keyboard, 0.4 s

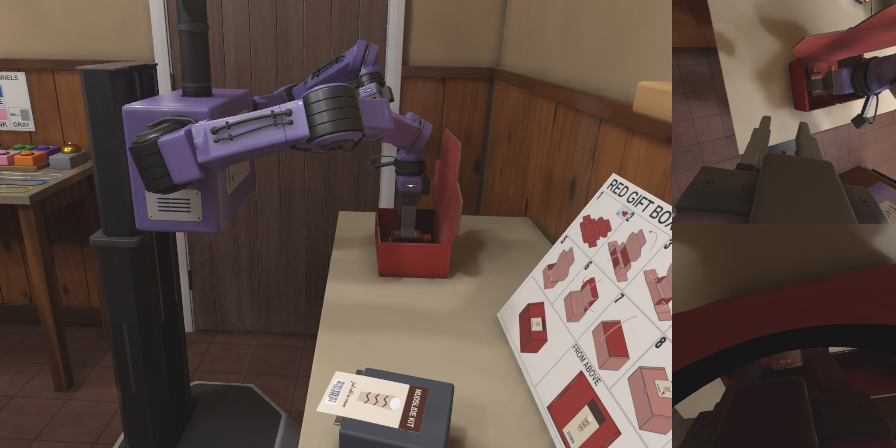R 166 409 1123, 1 100 -1, -4 -1 -100, 62. L 124 240 1322, 24 87 -42, -36 -32 -88, 34. Base. Camera 1245, 1 34 94, 100 -2 0

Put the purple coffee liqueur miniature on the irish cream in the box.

R> a33 r52 s64 e4
